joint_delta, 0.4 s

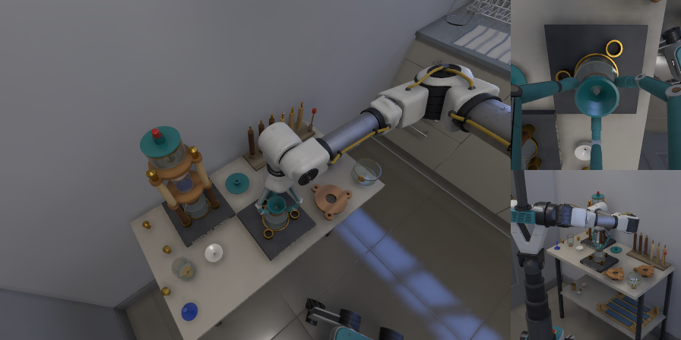R joints 61 61 -77 116 72 -84 -65, 498 -293 131, 0 1 -100, -50 87 1, 58, tips 0 -34 199, 31 18 199, -31 19 199. Torso joints 422. Base. Camera 395 33 835, 26 -50 -83, -92 -40 -4

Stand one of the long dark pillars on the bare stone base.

R526512523513531471515508t500499500i500500500m500500500 B500500500
